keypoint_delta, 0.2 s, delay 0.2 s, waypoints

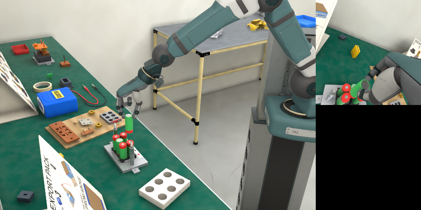R -94 588 1008, 0 100 -9, -100 0 6, 11, tips 15 29 124, 15 64 125, 7 45 63. Base. Camera 776, 0 48 88, 100 -1 0

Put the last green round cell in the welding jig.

R490534522489500500511500500t501513497i501487496m500500501 B500500500
